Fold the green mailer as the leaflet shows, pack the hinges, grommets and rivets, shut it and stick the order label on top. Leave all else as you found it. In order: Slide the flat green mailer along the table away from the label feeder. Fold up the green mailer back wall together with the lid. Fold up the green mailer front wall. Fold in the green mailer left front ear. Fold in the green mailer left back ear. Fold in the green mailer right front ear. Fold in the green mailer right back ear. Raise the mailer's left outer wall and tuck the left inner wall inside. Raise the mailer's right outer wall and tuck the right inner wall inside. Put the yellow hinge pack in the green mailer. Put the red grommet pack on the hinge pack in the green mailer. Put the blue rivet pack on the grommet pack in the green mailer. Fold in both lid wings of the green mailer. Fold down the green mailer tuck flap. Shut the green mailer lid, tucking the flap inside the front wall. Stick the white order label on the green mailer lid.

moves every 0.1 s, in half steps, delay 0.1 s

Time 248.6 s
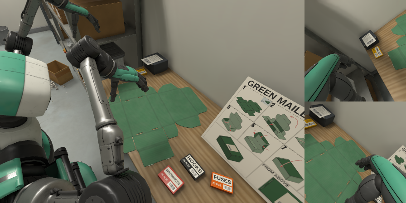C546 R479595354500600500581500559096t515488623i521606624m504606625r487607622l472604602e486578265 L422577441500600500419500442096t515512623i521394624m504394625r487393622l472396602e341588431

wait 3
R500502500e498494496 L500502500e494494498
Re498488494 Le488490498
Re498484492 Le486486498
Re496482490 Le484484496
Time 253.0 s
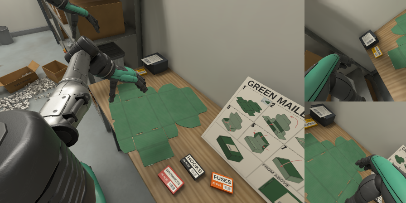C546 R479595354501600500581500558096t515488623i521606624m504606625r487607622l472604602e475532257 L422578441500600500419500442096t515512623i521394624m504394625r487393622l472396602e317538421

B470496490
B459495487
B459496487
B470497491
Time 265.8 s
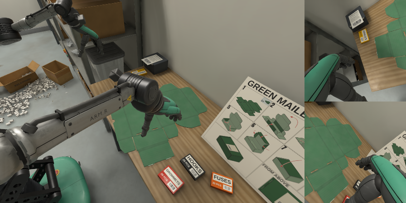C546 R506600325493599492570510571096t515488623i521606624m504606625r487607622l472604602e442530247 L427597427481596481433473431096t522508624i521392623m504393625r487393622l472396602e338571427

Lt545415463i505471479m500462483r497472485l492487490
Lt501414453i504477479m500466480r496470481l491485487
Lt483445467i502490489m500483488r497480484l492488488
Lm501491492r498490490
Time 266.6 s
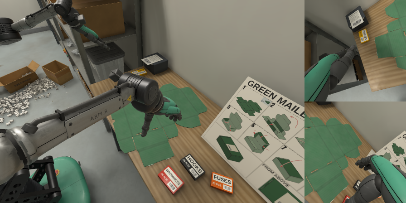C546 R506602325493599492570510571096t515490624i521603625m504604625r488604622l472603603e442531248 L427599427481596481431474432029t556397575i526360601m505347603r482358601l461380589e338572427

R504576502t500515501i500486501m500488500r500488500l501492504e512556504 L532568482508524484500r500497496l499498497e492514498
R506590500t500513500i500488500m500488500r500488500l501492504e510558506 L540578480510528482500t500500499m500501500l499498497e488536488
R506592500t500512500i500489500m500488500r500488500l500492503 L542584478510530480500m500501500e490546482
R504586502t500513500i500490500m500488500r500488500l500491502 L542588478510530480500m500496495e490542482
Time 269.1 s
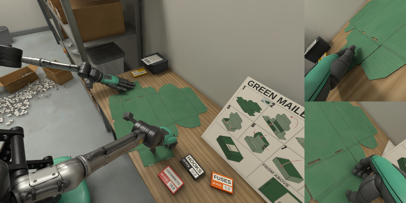C546 R510642328494600494570509571043t515517624i521575625m504576625r488577622l472579609e447554259 L453656417518598504404519479031t555396574i526357598m504345600r483355598l460379588e338594412

R486522502496496504500 L472528496496496512500i501500499m500504504r500500499e486500508
R476522504496494504500i501504501m500502501 L456526494496494514500i501504503m501504504r500503503
R466522506496490504500 L440524491496490514500i501502500m501505504r499501500
R458522510496488504500i502504501m500502501e500496498 L428524489496488512500i501504503m500506504r499504503
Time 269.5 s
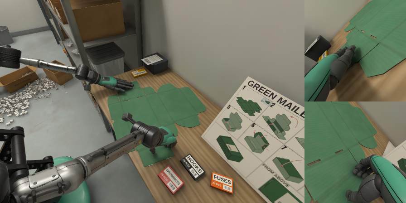C546 R508643328495600495568507573043t515517624i520574625m504575625r488577622l472579609e446553257 L448656416519598505405520476032t555396574i527355595m504343598r483354596l460379588e331596414

R454522512494486506500i502504501e500494500 L422524489496488512500i501503501m500505503r499502499
R452522513494486506500e500496500 L418522487496486512500i501504503m500506506r499504502
R448522515494486506500i503504501m501501501 L416520485496486512500i501503503r499502500
R446522513496486506500 L414518483496486512500i500504505m500507509r498501500
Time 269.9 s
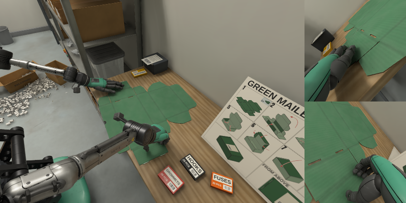C546 R502643331496600494562507578044t515517624i520575625m504576625r488577622l472579609e446551256 L435657414518598506407519469033t555396574i527354592m505342594r483352593l460379588e320598415

R446520513496484506500i503504502 L414518483496486510500r499502502
R446520513494484504500 L418518483496486510500i500505507m500509511r499503503
R450522515494486504500i503505501m500501501 L426516483496488510500i500506508m500509512r499503504
R454522514494488506500e498514498 L432516485496490510500m500510513r500504505e458484506
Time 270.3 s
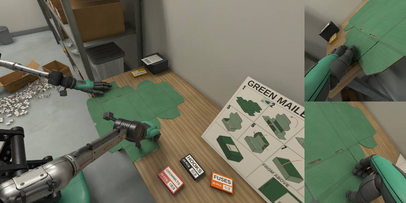C546 R493642334497600494555507583045t515517624i520576626m504577625r488577622l472579609e446550254 L418658411517598508410519460034t555396574i527353591m505342594r482352591l460379587e305598415

R458522512494488506500 L442518487494490510500i500508509m500511513
R464522508496490506500i504505501 L450518489494492510500i501508509m500512514r500504505
R470522506496492506500 L462518492i501508509r500504505
R476522504m499500501 L474520494496496510500i500509510m500512514r500504506
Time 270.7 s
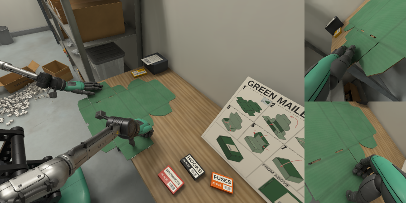C546 R487643337497600494549507587045t515517624i520576625m505577625r488577622l472579609e446551253 L406657408517598509413519454033t555396574i527355593m504343596r482353593l460378587e295594415

R482522502494496504500 L484520496m500512514l500497496
L490520498494498512500m500513514r501504506
Li501506507m500512513
Li501506508m500513514r501504506l499499498
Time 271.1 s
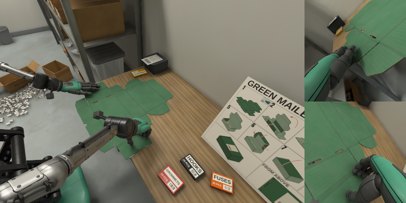C546 R486643338497600493548507587044t515517624i520576625m504577625r488577622l472579609e446551253 L405657408517598510414520453032t555396574i527355595m504343598r482354595l461378586e295594415

Li500507508m500513514r501505506
Ri505505501 Lm500514515
R486522500 Lm500515515r501504505l500497497
R480520496494500506500 L490524504492502512500i500507508m500515515r501504505
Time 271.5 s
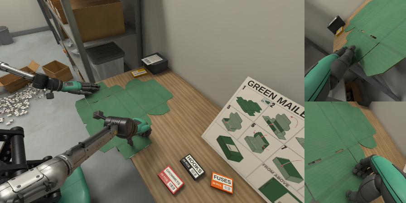C546 R486643338497600493548507587044t515517624i520576625m504577625r488577622l472579609e446551253 L405657408517598510414520453032t555396574i527356596m505344599r482354597l460379587e295594415

R472520494494504506500 L490524510492506512500m500516516r501505505
R466522492496506504500i505505501 L490524514492508512500m500516516r501508508
R466522492496504504500 L492524514492506514500i500506506m500516516r501507506l500501500
R474522496494502506500m499498500 L494526510492504514500m500516515r501504503l500501501
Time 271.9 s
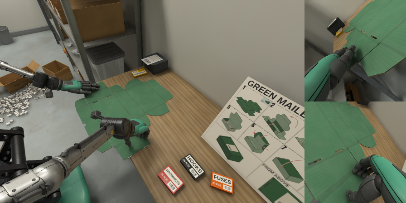C546 R483643336497600494552506585046t515517624i521578626m504578626r488577622l472579609e445551250 L404656410519598509412521457030t555396574i527357598m504346601r482356599l460376584e294592416

Ri504503500 Li500506505r501502502
R486522502i504502500m500498500 Li500505505
Ri504501500
R486516502i504500501m501499500
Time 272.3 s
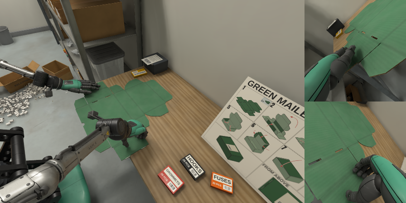C546 R482643336497600494554507584046t515517624i521579625m503576626r488577622l472579609e445551250 L405656410520598509412522458029t555396574i527358598m504346602r482357599l460377585e293592417

R486488502 L494526502i500504504
R490456504i504499501e498474490
R508426510500504508500i500498500 Li500503504r501501502
R516424514502514514500i497498499m500501500 Li500503503r501501501
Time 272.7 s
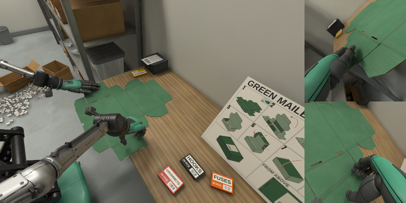C546 R480634336493600493554510584045t515517624i525578626m504575626r488577622l472579609e444547248 L404656411520598509412522458030t555396574i527358598m504346601r482356599l460377585e293592417

R524446520504522518500i497498499 Lr501501501
R530472524506526520500 Li500503503m500516515r501501501
R532490524508528522500i499500500
R532494526508530522500 Lr501501501
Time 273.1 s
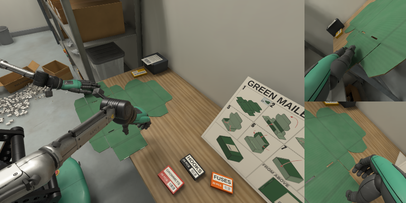C546 R485626340479598500566514574045t515517624i522576625m504576626r488577622l472579609e445546251 L404657411519598509412521458030t555396574i527357598m504346601r482356598l460377585e293592417

R532496524506530522500 Li500503503
R532498524506530522500
R532496524508530522500 Li500502502m500517515
R532498524508530522500e506506532
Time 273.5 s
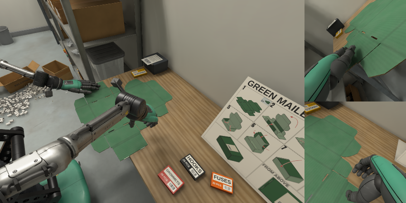C546 R490624345464592512578523559045t515517624i521577626m504576626r488577622l472579609e447548257 L405657411520598509412521458030t555396574i527357598m504346601r483356598l460377585e293592417

R532496524508530522500
R530496524508530522500 Lm501517516
R530498522508528522500 Lr501500501
R530496524508528522500 L494520500
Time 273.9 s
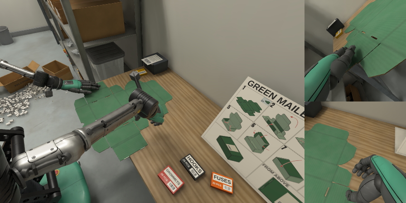C546 R496622351453584527584533543045t515517624i521577626m504576626r488577622l472579609e448550264 L404657411519598509412521458030t555396574i527357597m504346601r483355597l460377585e293592417

R530498524506530522500 L490490498i500502502
R530496524506530522500 L488462488494502514500m501518517r500503503
R528496522508530520500 L487464452496510508500i500499500m500516514r499500500
R526496520508530520500 L485484412498518502500i500498498r499499498
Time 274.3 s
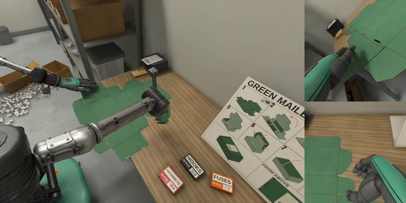C546 R501621356448575540585544529045t515517624i521577626m504576626r488577622l472579609e448553269 L403652409516598507410518459023t555396574i527359599m505358613r483357600l460377585e293590418

R522498516508530520500 L487502388500524496500m500501501
R522500516508530522500 L489510384500526494500i500498497m500501500e498524478
R522506516508530522500 L489512386500526492500i500498497m500496496e500526476
R518510514508530522500 L489514390502524492500m501492493e500530472
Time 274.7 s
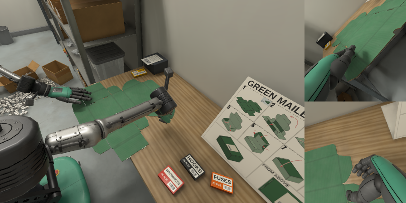C546 R506620360447564556582556514045t515517624i521577626m504576626r488577622l472579609e447556276 L400652386521598505406521475022t555396574i527358599m504361615r482355597l460377585e291593415

R514514510508530522500 L491512400502522492500m501491492
R512514508508530520500 L491510414500520494500m500490492
R510518506508530520500 L493512440500514496500m500493493
R510520508508530520500 L496516464500508498500
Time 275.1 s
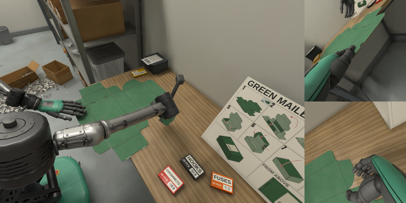C546 R510623363452552571573568501045t515517624i521577626m504576626r488577622l472579609e446560281 L398654366527596503404527490027t555396574i526359600m505349605r482355597l460377585e291599409

R508524506508532520500 L500520482m500498497
R506526506508532520500 L500524494m500497496
R506526502508532518500 L498524500m500497496
R504524504508530518500 L500524500
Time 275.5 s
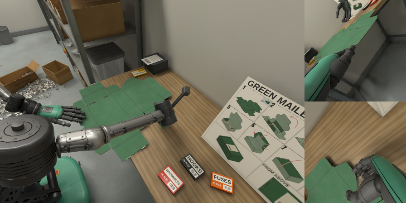C546 R512628365464539585559580489045t515517624i521577626m504576626r488577622l472579609e444565283 L398659362527596502404528492028t555396574i526359600m504349605r482355597l460377585e291602406

R504524502508530520500 L500524500500502500500m500498496
R504522504508528518500 L500522500m500497496
R504518502506522514500 L500514502m500497495
R502514502504516510500e500502502 Lm500497495
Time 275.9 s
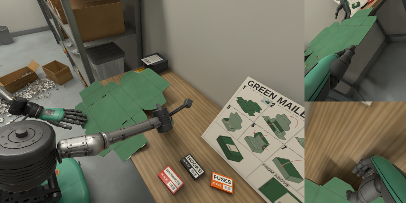C546 R513632365476530592547587483045t515517624i521577626m504576626r488577622l472579609e444568282 L398663362528596502404528493028t555396574i526359600m504348604r482355597l460377585e291602405

R500506502502510506500e500498502 Lm500497495
Lm500498494
R500500498 Lm500498494
Lm500498494
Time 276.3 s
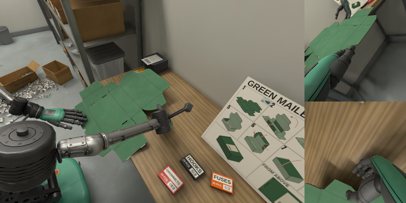C546 R514633366481528594543589482045t515517624i521577626m504576626r488577622l472579609e444568282 L398663362528596502404528493029t555396574i526359600m505346601r482355597l460377585e291602404

Lm500499498
R498500504502500500500 Lm500498500
R488502520510498502500
R478504536518496504500 Lm500501503r500501501
